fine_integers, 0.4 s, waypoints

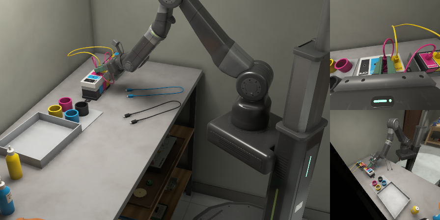R 723 245 951, 81 39 -44, 43 -90 0, 11. Base. Camera -735 1158 1810, 63 -57 -53, -67 -75 1
72342,24534,95058,-24199,-5450,-15108,1089,0,0,0

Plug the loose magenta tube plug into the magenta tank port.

72196,24467,92784,-24360,-5513,-14922,0,-3,-2,0
